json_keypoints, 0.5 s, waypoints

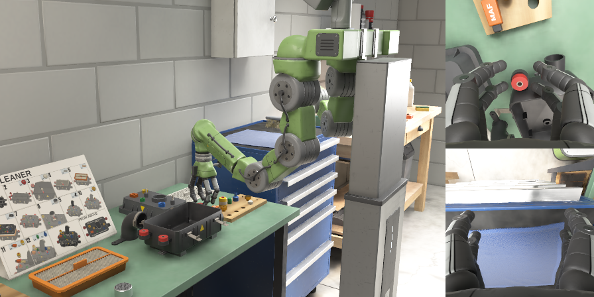R 422 -561 1060, 0 0 -100, 0 100 0, 126, tips 18 -74 147, 18 74 147, -18 74 147, -18 -74 147. L 477 106 875, 0 -1 -100, -97 25 0, 38, tips 18 27 147, 18 -27 147, -18 -26 146, -18 27 147. Base. Camera -571 1535 1480, 55 -81 -23, -83 -56 1
{"right": {"points": [422.2, -560.8, 1179.8, 421.9, -633.6, 1059.7, 421.9, -487.5, 1059.9], "thumb": [18.4, -73.9, 146.7], "index": [18.4, 73.7, 146.7], "middle": [-18.4, 73.7, 146.7], "ring": [-18.4, -73.7, 146.7]}, "left": {"points": [477.4, 106.7, 994.5, 449.0, 113.4, 874.6, 504.8, 98.7, 874.5], "thumb": [18.4, 26.8, 146.7], "index": [18.4, -26.9, 146.7], "middle": [-18.4, -26.2, 146.3], "ring": [-18.4, 26.7, 146.6]}, "base": [0.0, 0.0, 0.000]}

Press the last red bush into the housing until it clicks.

{"right": {"points": [421.9, -560.5, 1180.3, 421.6, -633.4, 1060.2, 421.6, -487.3, 1060.4]}, "left": {"points": [502.5, 102.0, 994.5, 473.8, 108.6, 874.6, 530.0, 93.9, 874.5], "thumb": [18.4, 26.7, 146.4], "index": [18.4, -26.8, 146.8], "middle": [-18.4, -26.2, 146.2], "ring": [-18.4, 26.1, 146.5]}, "base": [-0.6, 0.6, 0.000]}
